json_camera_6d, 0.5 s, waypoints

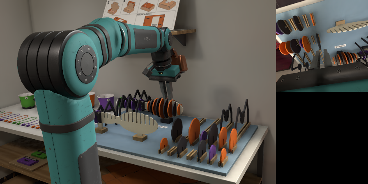R 114 14 1123, 19 88 43, -84 -8 53, 12. Camera 475, -6 -97 -22
{"arm": {"position": [0.114, 0.014, 1.123], "rotation": [-0.506, 0.460, -0.730, -0.842, -0.081, 0.533], "gripper": 0.012}}

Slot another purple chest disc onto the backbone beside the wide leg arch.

{"arm": {"position": [0.224, 0.076, 1.084], "rotation": [-0.506, 0.461, -0.729, -0.841, -0.074, 0.536], "gripper": 0.012}}
